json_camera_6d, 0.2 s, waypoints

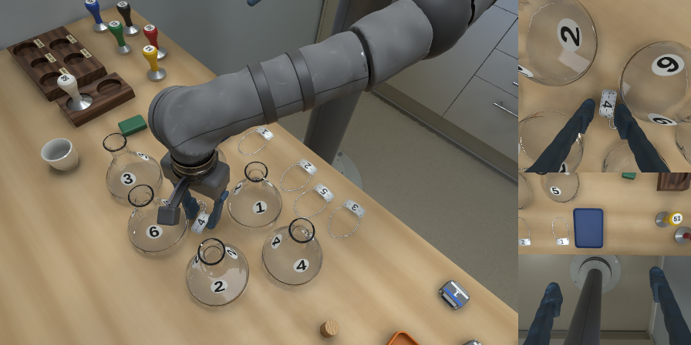R -64 -351 578, -4 54 84, -81 -51 30, 124. L -108 80 595, -7 59 80, -90 -38 20, 29. Camera 1379, 4 -54 -84
{"right": {"position": [-0.064, -0.351, 0.578], "rotation": [-0.590, 0.666, -0.456, -0.806, -0.512, 0.296], "gripper": 0.124}, "left": {"position": [-0.108, 0.080, 0.595], "rotation": [-0.421, 0.714, -0.559, -0.904, -0.377, 0.200], "gripper": 0.029}}

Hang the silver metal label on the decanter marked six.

{"right": {"position": [-0.064, -0.351, 0.578], "rotation": [-0.590, 0.666, -0.455, -0.806, -0.512, 0.296], "gripper": 0.124}, "left": {"position": [-0.116, 0.082, 0.594], "rotation": [-0.420, 0.713, -0.561, -0.905, -0.376, 0.200], "gripper": 0.029}}
